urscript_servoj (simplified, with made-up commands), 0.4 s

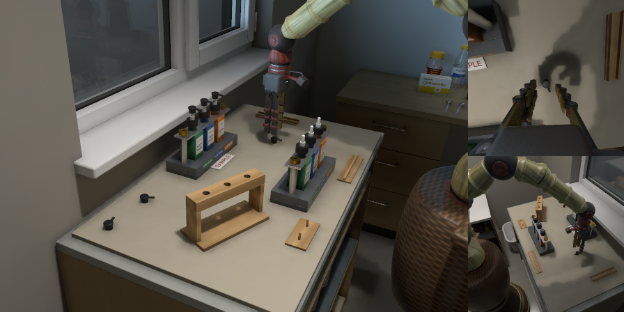R joints -8 24 25 82 0 49 -8, 654 89 75, 0 0 -100, 27 -96 0, 43. Torso joints 167. Base. Camera -242 1075 655, 66 -59 -47, -66 -75 3
servoj([-0.1402, 0.4202, 0.4402, 1.4303, 0.0018, 0.8501, -0.1354])
rq_move(172)
set_torso([0.167])
set_base([0.000, 0.000, 0.0000])

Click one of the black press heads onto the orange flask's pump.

servoj([-0.1388, 0.4318, 0.4488, 1.4295, 0.0018, 0.8307, -0.1362])
set_base([0.000, 0.000, 0.0001])
